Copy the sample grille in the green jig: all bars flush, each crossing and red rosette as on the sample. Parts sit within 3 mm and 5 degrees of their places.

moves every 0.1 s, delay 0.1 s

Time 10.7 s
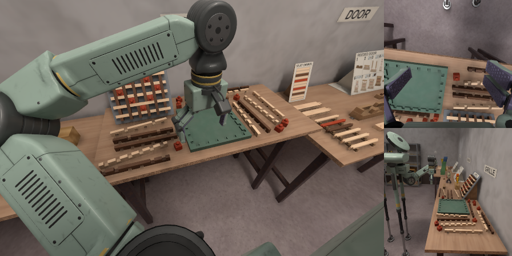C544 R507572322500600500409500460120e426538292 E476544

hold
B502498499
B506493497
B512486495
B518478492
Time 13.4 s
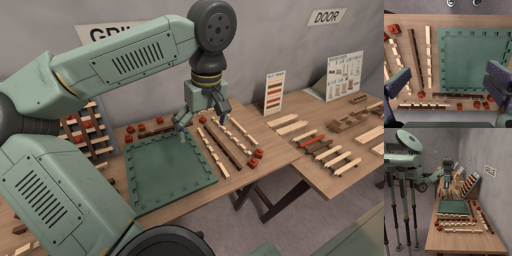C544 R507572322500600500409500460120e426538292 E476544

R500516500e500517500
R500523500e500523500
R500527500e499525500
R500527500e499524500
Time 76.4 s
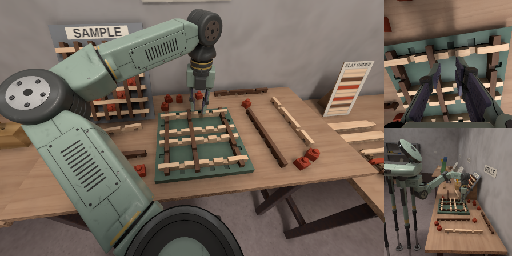C547 R508584356498600500600502491027e438540304 E493547

R553501536502529503500
R552500535502529503500
R552500536503529502500
R553501537503529502500
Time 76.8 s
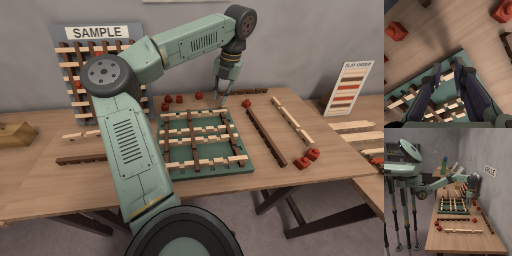C547 R530583371493600502587507451023e461541321 E493547

R553501537503530502500
R553501537504530502500
R551501536505529501500
R553501536505529500500
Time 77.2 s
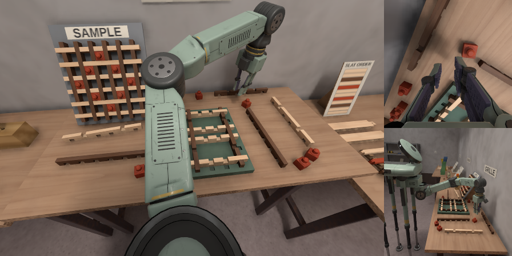C547 R550583384493599507562510422023e486544329 E493547

R552501536504529501500
R544504531504525501500
R534507524504519500500
R520509516503511499500
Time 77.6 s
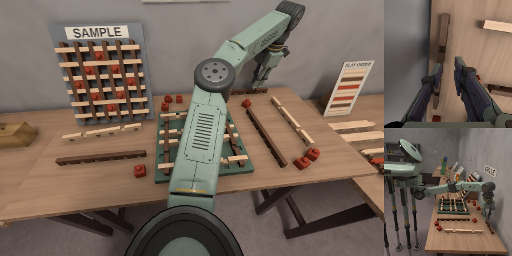C547 R574584400496599514521514403023e515547329 E493547

R508510508502505500500
R500507504502501500500
hold
hold
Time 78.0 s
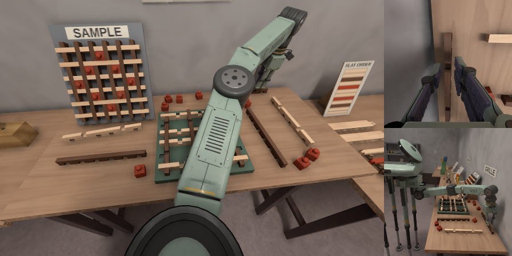C547 R579587404498599516511516402023e523550328 E493547

hold
R499506501
R499512502
R499510502
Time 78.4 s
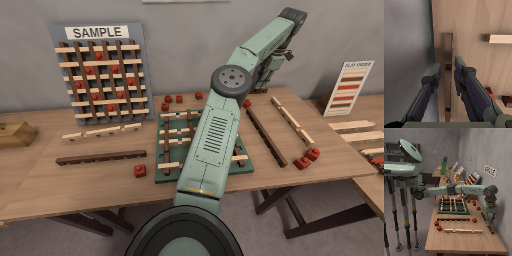C547 R579588404498599517511517402023e522550329 E493547

hold
hold
hold
hold
R500508501
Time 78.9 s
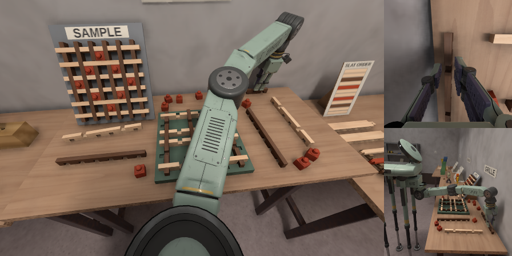C547 R579591405498599517511517402023e521551329 E493547

R500515502
R500517503
R500512502
R499506501
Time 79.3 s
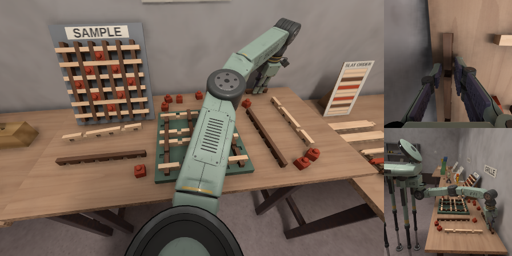C547 R579596405498599517511517402023e520554330 E493547

hold
hold
R501500500500501500483
hold
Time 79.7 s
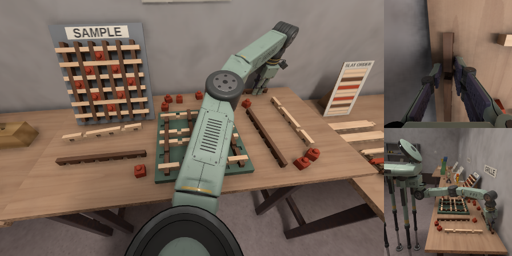C547 R579597406498599517511517402023e519554331 E493547

hold
hold
hold
hold
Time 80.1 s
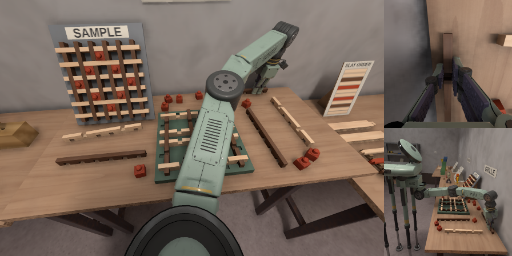C547 R579597406498599517510517402014e519555331 E493547

hold
hold
hold
hold
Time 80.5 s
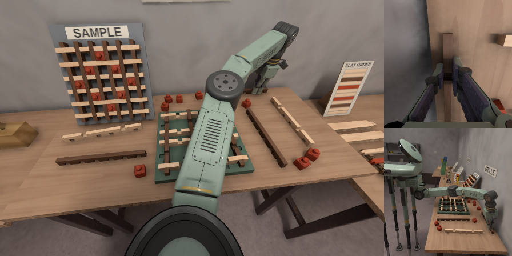C547 R579597406498599517510517402013e519555331 E493547

R500489500
R498476499500499500500
R491463492500494500500
R482460485499488500500
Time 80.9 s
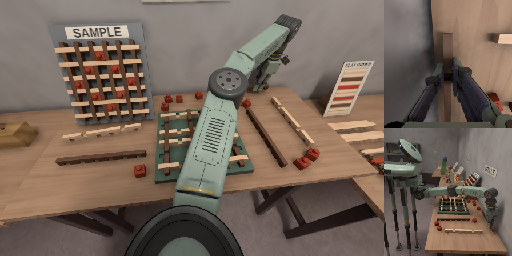C547 R578591405498599517512517402013e521552330 E493547

R470473477498481500500
R461491470497476499500
R453500464496471499500
R448500459495467498500
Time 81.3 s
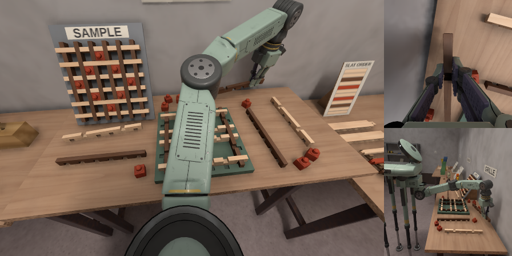C547 R565582395495599514540515410013e505545330 E493547

R446500456495465498500
R445501456495465497500
R444500456495464497500e436497480
R444500456496464497500e437498475
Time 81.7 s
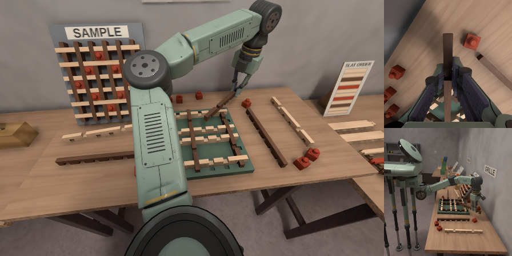C547 R542582377494600507580509440013e475541326 E493547

R446500457497465497500
R446500456497465496500
R451502460497468496500
R457507466498472497500
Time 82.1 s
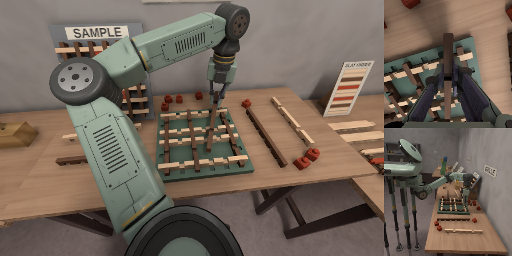C547 R519582359498600502599502487013e448540313 E493547

R470511476498480498500
R485513487498490499500
R495511496499497500500
hold
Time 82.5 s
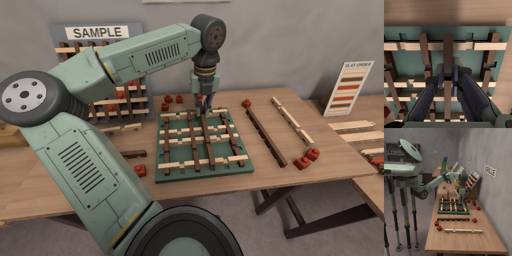C547 R509586350500600500599500511013e435540301 E493547

R500501500
hold
hold
R500505500499499501500
R499509500499499503500
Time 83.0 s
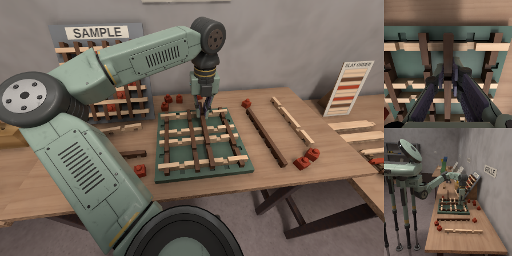C547 R509587350500600500599500511013e434541301 E493547

R499511500
R500510500
R500510500
R500508500501501500500
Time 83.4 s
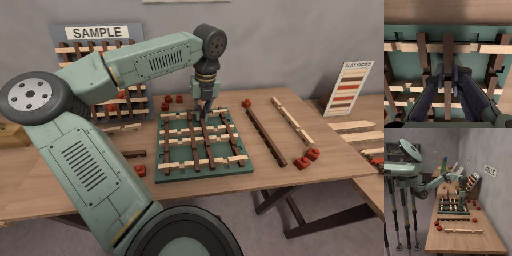C547 R508591350497600499599503512013e435541302 E493547

R500506500
R500505500
R499504500
R500503500
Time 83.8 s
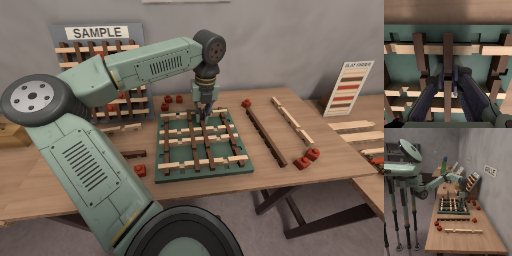C547 R508593350498600499599503512013e434543302 E493547

hold
hold
R499501500501500500514
hold
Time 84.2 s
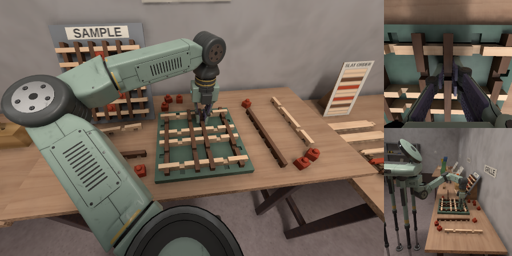C547 R509594350498600499599503512013e434543302 E493547

hold
hold
hold
hold
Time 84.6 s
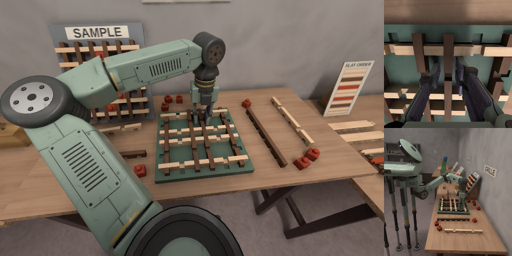C547 R508595350498600500599502512027e434543302 E493547

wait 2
R500489499
R497479499500502500500
R482474498500511500500
R464477496499520500500
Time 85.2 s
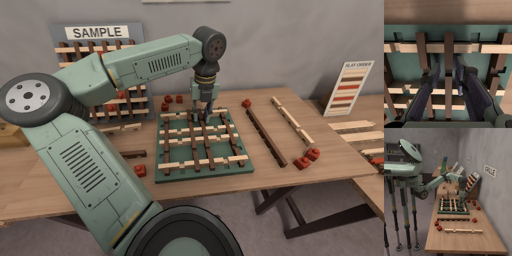C547 R508592350498600500599502511027e434541301 E493547

R450486494499528499500
R443496494500534499500e470519467
R439501494500536500500e472510459
R439500493499535500500e478503458
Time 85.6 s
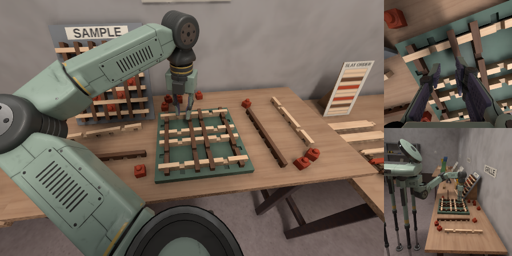C547 R492584348499600501598501478028e424546290 E493547

R439500492499535500500e482499457
R438501493499537500500e485501459
R438500493500537500500e489500463
R440500493500536500500e492500467
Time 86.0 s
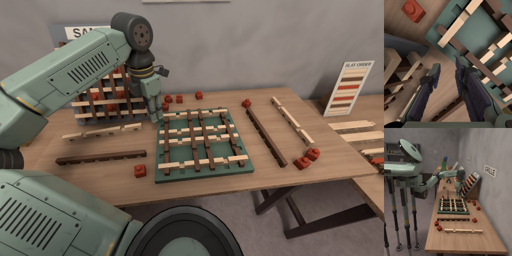C547 R462584345500600501569500427027e415547272 E493547

R447502494500531501500e494499473
R457506495499526501500e495504483
R474509497499516501500e497504490
R489511499500507501500e499501493
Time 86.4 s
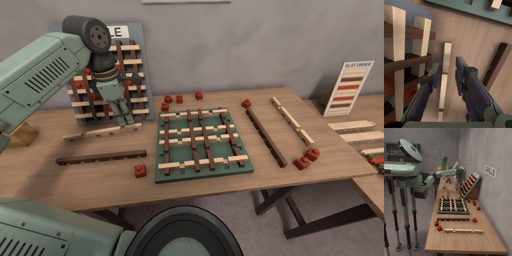C547 R442584343501600500533500406028e412548260 E493547

R498507500e501497498
hold
R500500500500500500500
hold
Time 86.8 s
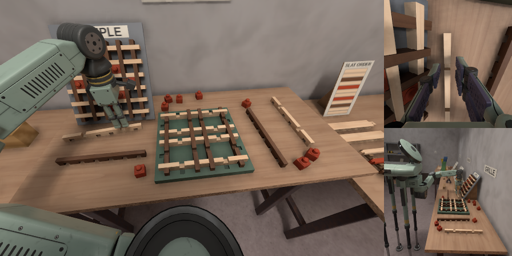C547 R437588342500600500523500403028e412548258 E493547

R500501500
R500508501
R500513501
R500510501
R500504500
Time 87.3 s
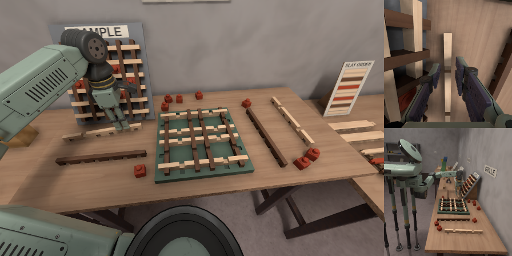C547 R437591342500600500523500403028e411550258 E493547

hold
hold
R500506500
R500513500
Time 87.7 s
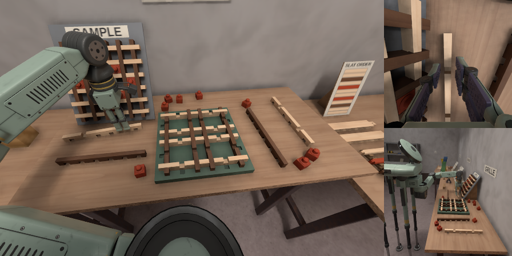C547 R437592342500600500523500403028e411550258 E493547

R500514500
R500511500
R500506500
hold
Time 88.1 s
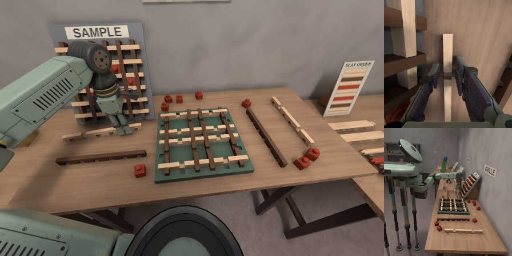C547 R437597342500600500523500403027e410553258 E493547

hold
R500500500500500500479
hold
hold
hold
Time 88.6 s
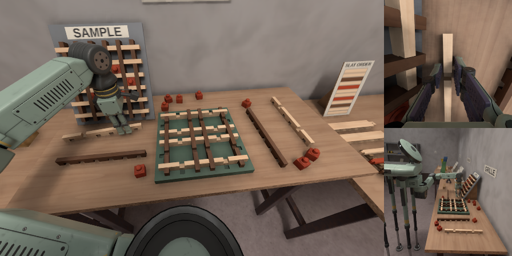C547 R437597342500600500523500403022e410553258 E493547

hold
hold
hold
hold
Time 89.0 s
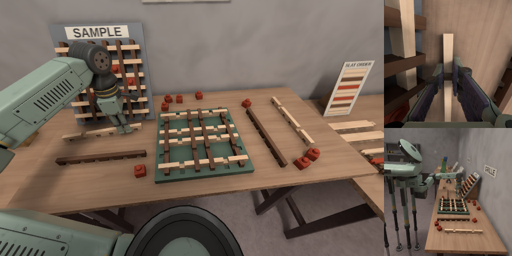C547 R437597342500600500523500403014e410553258 E493547

hold
hold
R500489500
R501477500
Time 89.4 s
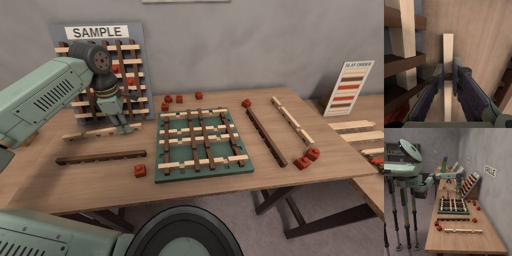C547 R437597342500600500523500403013e410553258 E493547

R510465501
R521461502
R541472504500502500500
R557490505500503500500
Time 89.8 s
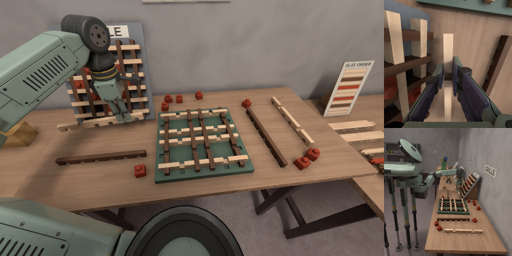C547 R443582343500600500523500403013e413546260 E493547

R566499506500503500500
R567500506500503500500
R566500506500503499500
R567501506500503499500
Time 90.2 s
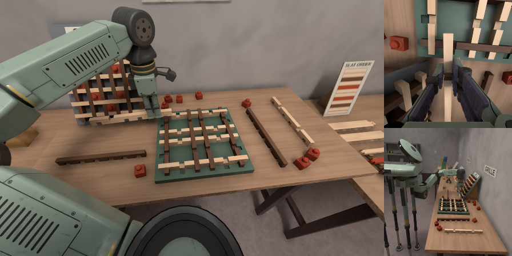C547 R467581345499600500519500402013e418540272 E493547

R566501506500503499500e522499545
R567500506e526501548
R565500507500502500500e531496544
R563500506500503500500e533504546
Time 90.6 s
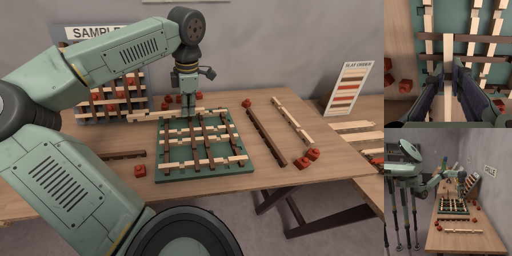C547 R499582348500600500515500401013e428538290 E493547

R556504505500503499500e531508541
R542510504501502499500e524505528
R525513502
R509512501
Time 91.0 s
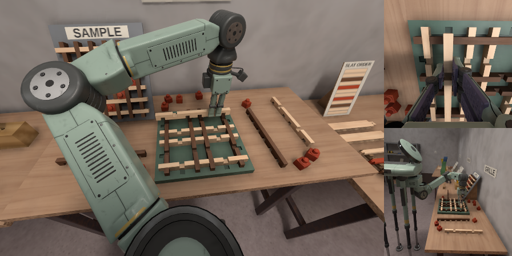C547 R521584349500600500511500401013e441539307 E493547

R501507501
hold
hold
R499500500
hold
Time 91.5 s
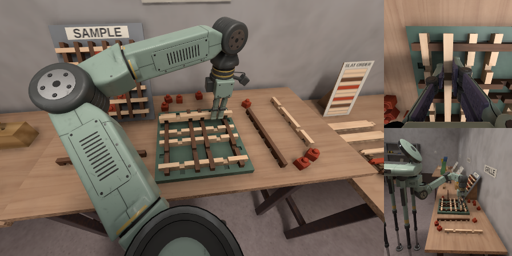C547 R522587350500600500511500401013e442540308 E493547

hold
R500504500
R501509500
R501512500499500500500
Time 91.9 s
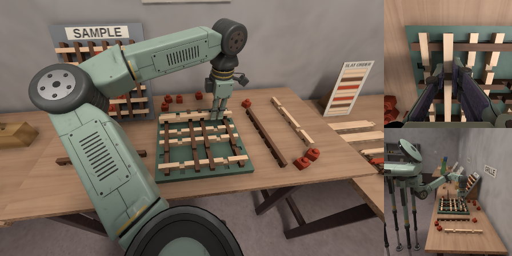C547 R521588350500600501511500401013e442541308 E493547

R500511500
R500509500
R500507500
R500505500
